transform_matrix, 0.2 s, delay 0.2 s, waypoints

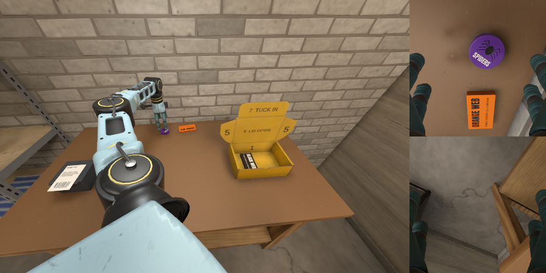R 338 -166 1005, -1 0 -100, 0 100 0, 112, tips 19 -66 131, 19 66 131, -19 66 131, -19 -66 131. L 278 755 960, 1 3 -100, 37 93 3, 106, tips 19 61 131, 19 -61 131, -19 -61 131, -19 61 131. Base. Head 55 41. Camera 101 71 1421, 43 62 -66, 82 -58 0
right matrix: -1.000 -0.003 -0.005 0.338 -0.003 1.000 0.000 -0.166 0.005 0.000 -1.000 1.005; gripper: 0.112; thumb: 0.019 -0.066 0.131; index: 0.019 0.066 0.131; middle: -0.019 0.066 0.131; ring: -0.019 -0.066 0.131
left matrix: -0.930 0.367 0.008 0.278 0.367 0.930 0.028 0.755 0.003 0.029 -1.000 0.960; gripper: 0.106; thumb: 0.019 0.061 0.131; index: 0.019 -0.061 0.131; middle: -0.019 -0.061 0.131; ring: -0.019 0.061 0.131
base: 0.000 0.000 0.000
head: 0.958 0.713

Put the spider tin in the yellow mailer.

right matrix: -1.000 -0.010 -0.004 0.338 -0.010 1.000 0.003 -0.166 0.004 0.003 -1.000 1.005
left matrix: -0.930 0.366 0.008 0.278 0.366 0.930 0.028 0.754 0.003 0.029 -1.000 0.912; gripper: 0.105; ring: -0.019 0.060 0.131
head: 0.957 0.713
